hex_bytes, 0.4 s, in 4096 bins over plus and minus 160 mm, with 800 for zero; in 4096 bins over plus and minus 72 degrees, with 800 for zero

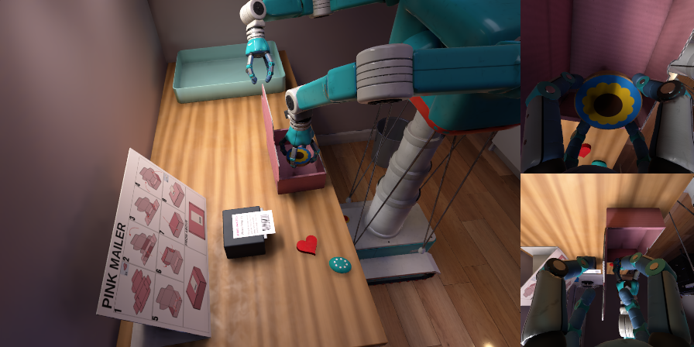R -28 559 928, 9 77 -63, 78 -45 -44, 49, tips 0 -31 124, 32 0 123, 0 32 124, -32 0 123. L 85 690 680, 1 100 -1, 42 1 91, 74, tips 0 47 123, 45 0 123, 0 -40 123, -42 0 123. Base. Camera 795, -4 75 66, 100 6 0

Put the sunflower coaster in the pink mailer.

8008008008008008009B1800800800800800800800800800800800800AA6B588C880380891787B8008008008008008008008008007F480080C800800800
